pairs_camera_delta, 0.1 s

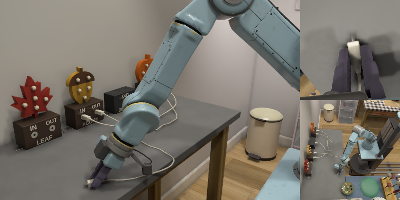R -127 192 671, -55 83 8, -36 -32 87, 13. Camera 1222, 0 -94 -34

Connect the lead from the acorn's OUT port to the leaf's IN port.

position x=-2 y=-9 z=-1 grip=-13
